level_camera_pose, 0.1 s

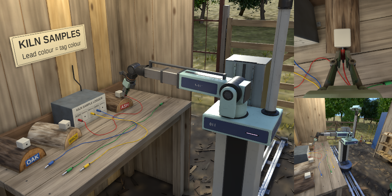R -182 698 1836, -36 87 33, 67 0 75, 13. Base. Camera 1680, -1 37 93, 100 4 0
R454675709464587533567500575013 B500500500

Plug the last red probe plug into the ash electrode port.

R453674710463587533567500575000
